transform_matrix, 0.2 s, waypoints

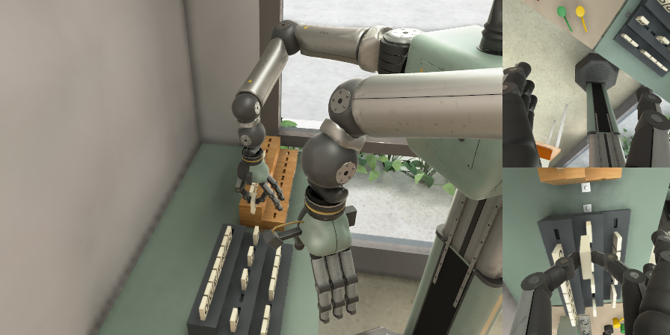R 430 -346 997, -1 -1 -100, -87 49 0, 6, tips 0 -13 144, 23 84 142, 0 11 146, -23 83 143. L 478 165 1250, 0 0 -100, 0 -100 0, 126, tips 0 76 145, 23 -74 147, 0 -74 147, -23 -74 147. Base. Camera 712 567 1796, -24 -78 -58, -95 31 -2
right matrix: -0.487 -0.873 -0.008 0.430 -0.873 0.487 -0.010 -0.346 0.013 0.002 -1.000 0.997; gripper: 0.006; thumb: 0.000 -0.013 0.144; index: 0.023 0.084 0.142; middle: 0.000 0.011 0.146; ring: -0.023 0.083 0.143
left matrix: 1.000 0.000 -0.003 0.478 0.000 -1.000 0.000 0.165 -0.003 0.000 -1.000 1.250; gripper: 0.126; thumb: 0.000 0.076 0.145; index: 0.023 -0.074 0.147; middle: 0.000 -0.074 0.147; ring: -0.023 -0.074 0.147
base: 0.000 0.000 0.000

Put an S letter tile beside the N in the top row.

right matrix: -0.482 -0.876 -0.008 0.407 -0.876 0.482 -0.012 -0.395 0.015 0.001 -1.000 1.005; gripper: 0.000; thumb: 0.000 0.000 0.138; index: 0.023 0.078 0.145; middle: 0.000 -0.008 0.137; ring: -0.023 0.082 0.144
left matrix: 1.000 -0.001 -0.001 0.478 -0.001 -1.000 0.000 0.164 -0.001 0.000 -1.000 1.250
